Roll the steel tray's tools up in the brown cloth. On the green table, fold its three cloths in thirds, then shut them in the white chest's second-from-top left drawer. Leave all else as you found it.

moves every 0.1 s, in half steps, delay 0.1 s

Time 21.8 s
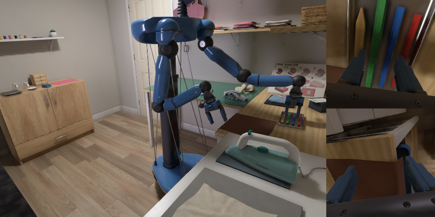C521 R581631519533590472432543559085e488608547 L704638538500600500581500442051e639573584

L502522500
L500518500
L500516500
L500508500
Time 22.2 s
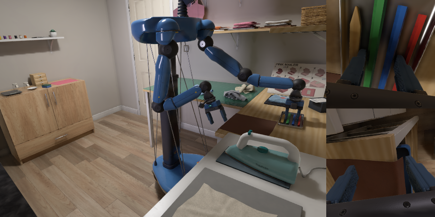C521 R581631519533590472432543559085e488608547 L704642538500600500581500442051e639572583

hold
hold
L500500500500500500495
hold
hold
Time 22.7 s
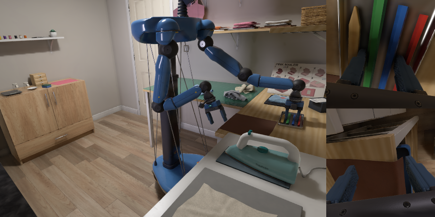C521 R581631519533590472432543559085e488608547 L704643538500600500581500442051e640572583

hold
hold
L498500500500500500495
hold
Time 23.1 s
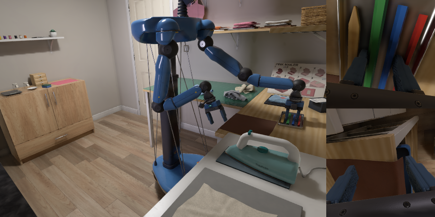C521 R581631519533590472432543559085e488608547 L704643538500600500581500442046e640572583

L500500500500500500495
hold
L500498500500500500495
hold
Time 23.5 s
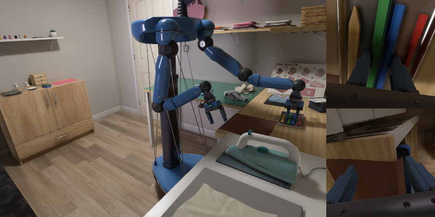C521 R581631519533590472432543559085e488608547 L704643538500600500581500442036e640572583

L500500502500500500495
hold
L500500500500500500495
hold
